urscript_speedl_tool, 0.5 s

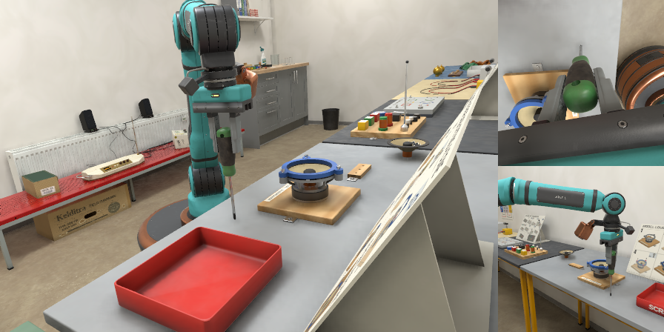R -60 181 728, 0 100 1, -91 0 41, 32. Camera 346, -2 30 95, 100 8 0

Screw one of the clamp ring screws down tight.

speedl(in_tool([-0.006, -0.009, -0.070, 0.00, 0.00, -0.09]), a=5)
rq_move(203)
